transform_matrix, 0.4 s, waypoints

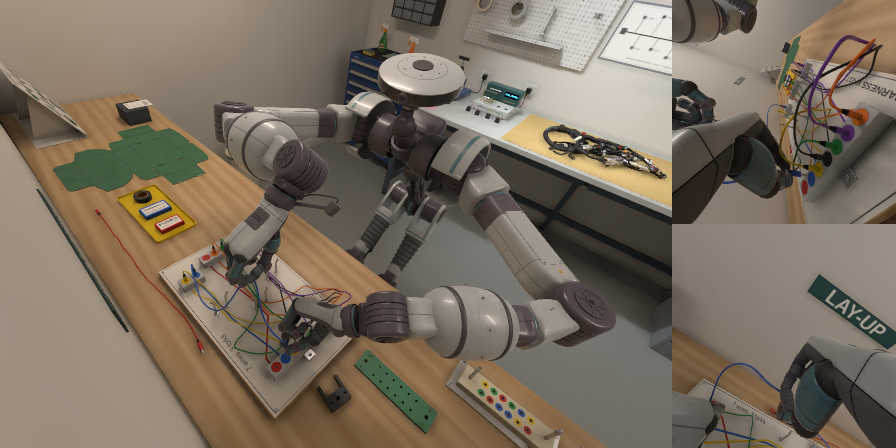R 805 80 256, 15 -1 -99, 99 -1 15, 0, tips 24 50 134, 28 65 135, 9 56 78. L 792 184 105, 61 -15 -78, 0 98 -19, 0, tips 21 -47 153, 25 -68 155, 9 -56 79. Base. Camera 1007 428 777, -59 -45 -67, -67 73 11
right matrix: 0.011 0.989 0.147 0.805 1.000 -0.010 -0.006 0.080 -0.004 0.147 -0.989 0.256; gripper: 0.000; thumb: 0.024 0.050 0.134; index: 0.028 0.065 0.135; middle: 0.009 0.056 0.078
left matrix: -0.796 0.001 0.605 0.792 -0.115 0.981 -0.154 0.184 -0.594 -0.192 -0.781 0.105; gripper: 0.000; thumb: 0.021 -0.047 0.153; index: 0.025 -0.068 0.155; middle: 0.009 -0.056 0.079
base: 0.000 0.000 0.000

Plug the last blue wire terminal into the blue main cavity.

right matrix: 0.011 0.989 0.146 0.804 1.000 -0.010 -0.006 0.081 -0.005 0.146 -0.989 0.257; thumb: 0.028 0.073 0.119; index: 0.032 0.046 0.122
left matrix: -0.796 0.002 0.606 0.792 -0.115 0.981 -0.154 0.186 -0.595 -0.193 -0.781 0.104; thumb: 0.023 -0.063 0.148; index: 0.027 -0.052 0.149
